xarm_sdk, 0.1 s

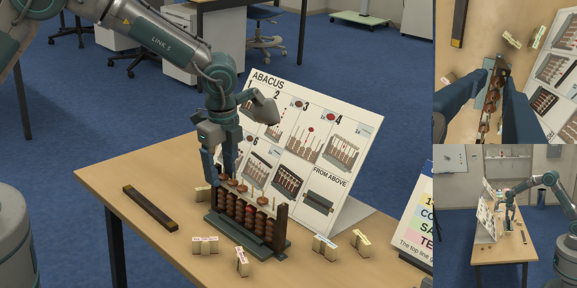R 589 -245 117, 12 2 -99, 98 18 13, 34. Base. Camera 54 -1127 709, 44 78 -45, 87 -49 1
arm.set_servo_cartesian([588.6, -245.2, 116.7, 172.8, 0.0, 100.4])
arm.set_gripper_position(325)
base.move(0.0, 0.0, 0.0)

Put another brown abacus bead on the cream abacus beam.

arm.set_servo_cartesian([588.5, -245.3, 118.1, 172.8, -0.1, 100.4])
base.move(0.1, -0.2, 0.0)
